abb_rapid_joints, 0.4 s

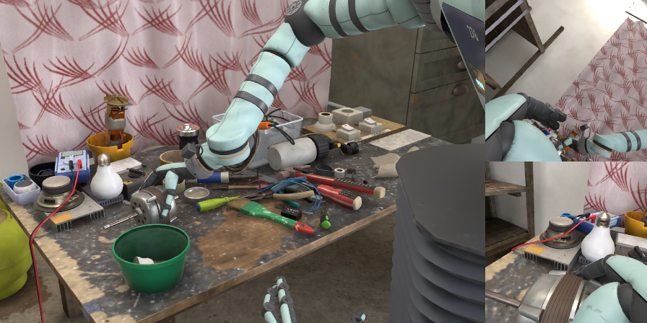R joints 84 64 -98 91 163 48 -23, 684 -256 69, 40 49 -77, 76 -65 -1, 72, tips 11 -4 105, 19 84 106, 2 78 106. L joints 16 56 -46 106 2 58 74, 361 121 163, -14 -98 12, -96 10 -27, 81, tips 13 10 103, 18 -89 104, 3 -89 105. Torso joints 16. Camera 384 619 550, 12 -91 -39, -99 -13 0
T_ROB_R: MoveAbsJ [84.3,64.5,-97.5,91.0,162.8,48.0,-23.0], vmax, fine, tool0;
T_ROB_R: g_MoveTo 72.4;
T_ROB_R: Set_thumb [10.9,-4.3,104.6];
T_ROB_R: Set_index [18.8,83.7,106.0];
T_ROB_R: Set_middle [1.8,77.9,105.7];
T_ROB_L: MoveAbsJ [15.9,56.3,-46.5,106.0,1.7,57.9,73.7], vmax, fine, tool0;
T_ROB_L: g_MoveTo 80.6;
T_ROB_L: Set_thumb [12.7,10.3,103.3];
T_ROB_L: Set_index [17.8,-89.0,104.3];
T_ROB_L: Set_middle [3.4,-89.5,105.3];
Set_torso [16.2];

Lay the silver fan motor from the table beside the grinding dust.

T_ROB_R: MoveAbsJ [111.6,42.1,-145.0,78.5,162.7,45.4,21.7], vmax, fine, tool0;
T_ROB_R: g_MoveTo 57.4;
T_ROB_R: Set_thumb [17.4,41.9,100.4];
T_ROB_R: Set_index [16.9,55.0,108.0];
T_ROB_R: Set_middle [4.0,61.7,103.6];
T_ROB_L: MoveAbsJ [15.9,56.2,-46.6,105.8,1.6,58.0,73.7], vmax, fine, tool0;
